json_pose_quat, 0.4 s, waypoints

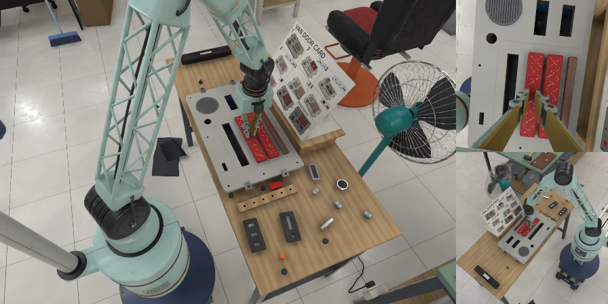R 271 -538 95, 0 0 -100, -3 -100 0, 16. Base. Camera -403 -177 1036, 53 -20 -82, -36 -93 0
{"arm": {"position": [0.271, -0.538, 0.095], "rotation": [0.000, -1.000, 0.015, -0.001], "gripper": 0.016}, "base": [0.000, 0.000, 0.000]}

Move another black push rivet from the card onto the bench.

{"arm": {"position": [0.335, -0.539, 0.113], "rotation": [-0.002, -0.976, 0.217, -0.001], "gripper": 0.039}}
